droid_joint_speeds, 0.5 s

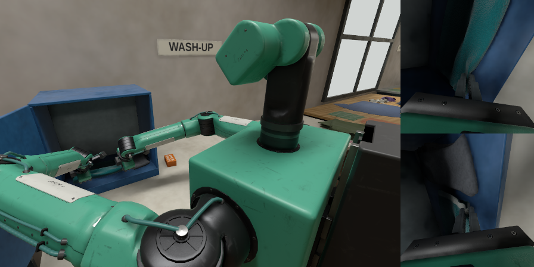R joints 86 8 -99 69 -128 70 171, 789 1 77, 60 -10 -79, -78 12 -61, 8. L joints 96 25 -118 69 -105 37 -41, 851 170 75, 61 -12 -78, -77 13 -62, 7. Torso joints 583. Base. Camera -60 360 607, 62 -69 -38, -74 -67 0

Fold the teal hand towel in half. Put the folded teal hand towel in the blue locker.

[0.00, 0.01, 0.00, 0.01, -0.01, 0.00, 0.01, 0.83, 0.00, 0.01, 0.00, 0.01, -0.01, 0.00, 0.01, 0.71, 0.000, 0.000, 0.000, 0.000]
